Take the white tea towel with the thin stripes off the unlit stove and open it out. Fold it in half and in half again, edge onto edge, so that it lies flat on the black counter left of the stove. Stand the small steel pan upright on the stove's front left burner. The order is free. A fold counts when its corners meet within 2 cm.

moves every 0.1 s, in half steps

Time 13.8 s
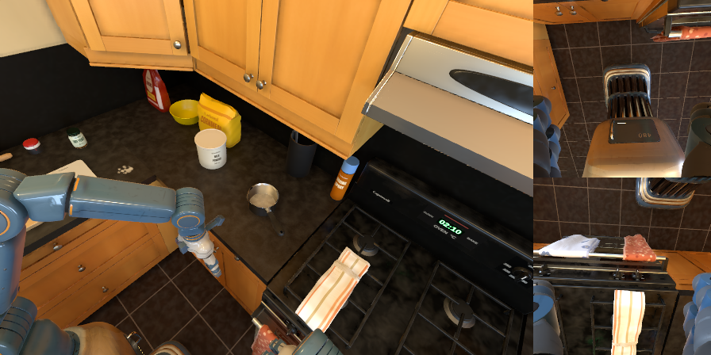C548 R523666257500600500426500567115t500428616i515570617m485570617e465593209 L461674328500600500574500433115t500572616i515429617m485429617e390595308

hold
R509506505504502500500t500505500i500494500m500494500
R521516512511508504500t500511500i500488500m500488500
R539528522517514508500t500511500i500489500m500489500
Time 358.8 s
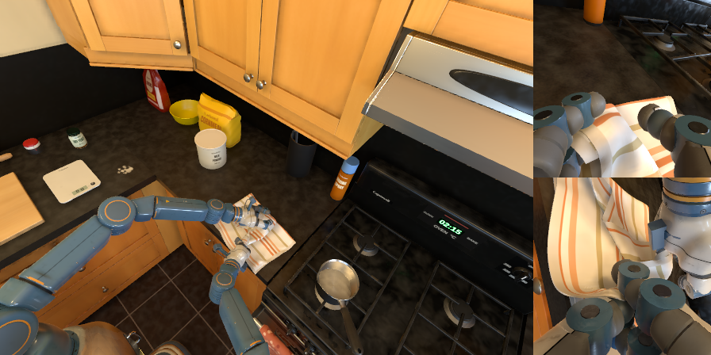C548 R489726361522544587561424523000t500505610i524501615m479493610e506679246 L512721389590540516530469410027t500525616i515477618m485476618e398669352

L529496491501502506500
L526500490501502506500
L526500490502502508500
L526498490502502508500
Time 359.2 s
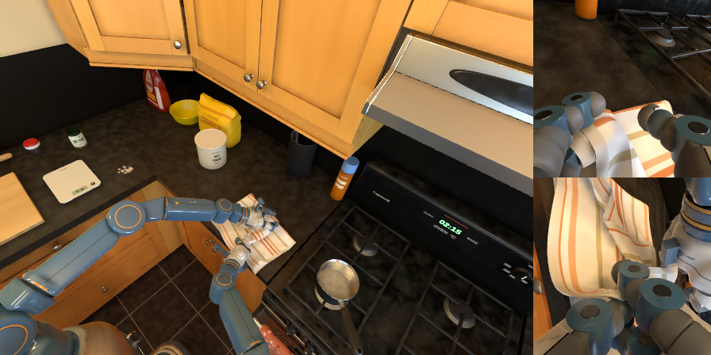C548 R489726361522544587561424523000t500505610i524501615m479493610e506679246 L519721387588545515530471409027t500525616i515477618m485476618e407666347

L524496491501500506500
L515498493
hold
hold
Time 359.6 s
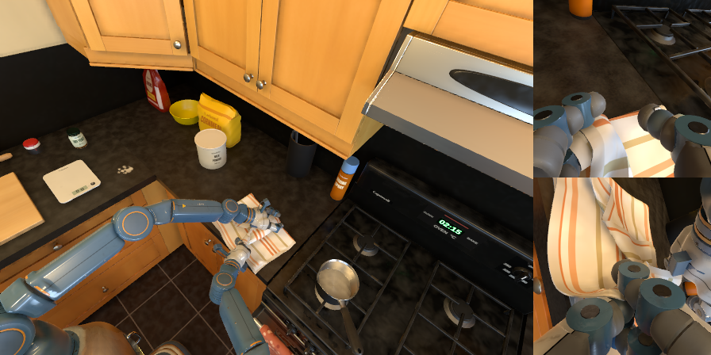C548 R489726361522544587561424523000t500505610i524501615m479493610e506679246 L522720386587547515531472409027t500525616i515477618m485476618e412665344

hold
hold
Li500493500
Li500486503
Li500486503
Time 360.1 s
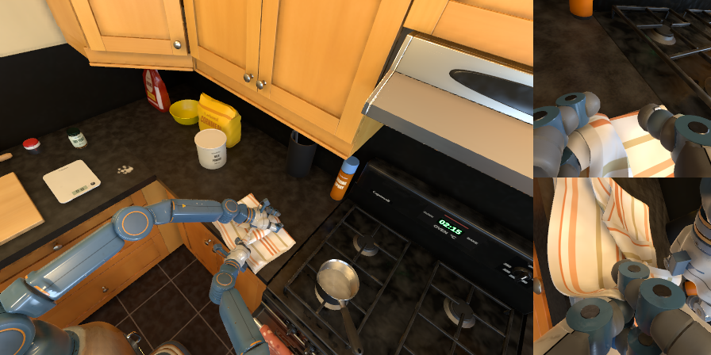C548 R489726361522544587561424523000t500505610i524501615m479493610e506679246 L522720386587547515531472409030t500525616i515469619m485476618e412665344

Li500486502
Li500486501
Li500486500
Li500487499
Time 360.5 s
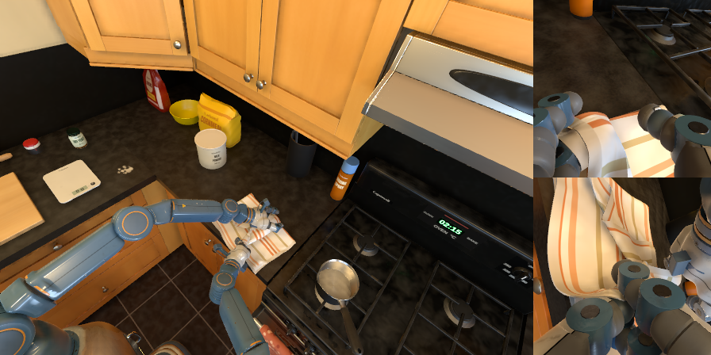C548 R489726361522544587561424523000t500505610i524501615m479493610e506679246 L522720386587547515531472409038t500525616i515454621m485476618e412665344

Li500488498
Li500489498
Li500489497
hold
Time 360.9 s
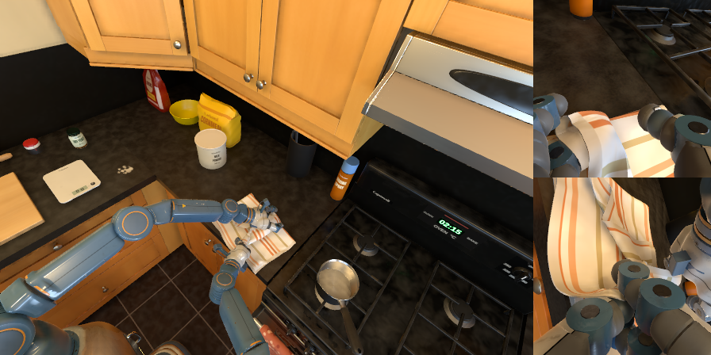C548 R489726361522544587561424523000t500505610i524501615m479493610e506679246 L522720386587547515531472409044t500525616i515442618m485476618e412665344

hold
hold
Li500499500
L501498497
L506492493
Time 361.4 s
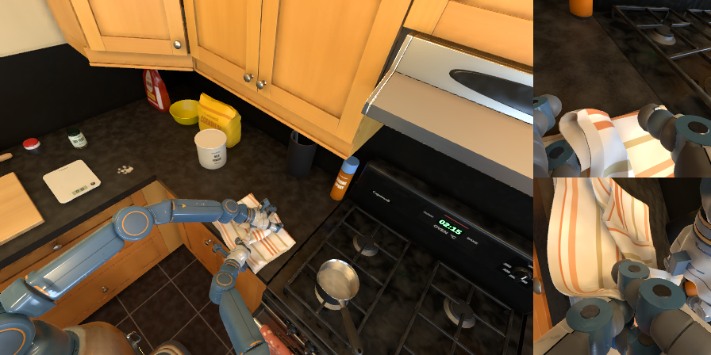C548 R489726361522544587561424523000t500505610i524501615m479493610e506679246 L522720386587547515531472409046t500525616i515438617m485476618e412665344

L511488486
L513486485
L513486485
L513486485
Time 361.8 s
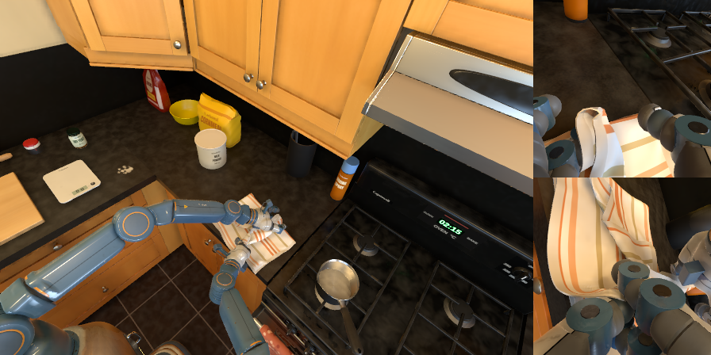C548 R489726361522544587561424523000t500505610i524501615m479493610e506679246 L525718383587547515531472409046t500525616i515438617m485476618e414662342

L513486485
L513486485
L511488486
hold
